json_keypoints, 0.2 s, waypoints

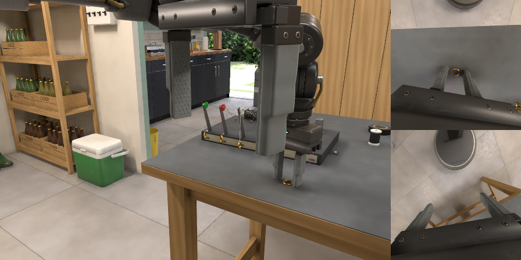R 311 -61 1091, 0 0 -100, 0 100 0, 110. L 641 115 867, 0 0 -100, -11 99 0, 36. Base. Camera 159 -255 1159, 53 79 -30, 83 -56 -2
{"right": {"points": [311.4, -61.0, 1210.9, 311.3, -126.0, 1090.9, 311.4, 4.0, 1090.9]}, "left": {"points": [641.1, 115.1, 987.4, 638.3, 143.2, 867.5, 644.1, 87.7, 867.3]}, "base": [0.0, 0.0, 0.000]}

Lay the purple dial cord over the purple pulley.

{"right": {"points": [311.0, -61.1, 1211.1, 310.9, -126.1, 1091.1, 311.1, 3.9, 1091.1]}, "left": {"points": [640.5, 114.8, 982.2, 637.9, 143.1, 862.3, 643.8, 87.6, 862.1]}, "base": [-0.8, 0.0, 0.000]}
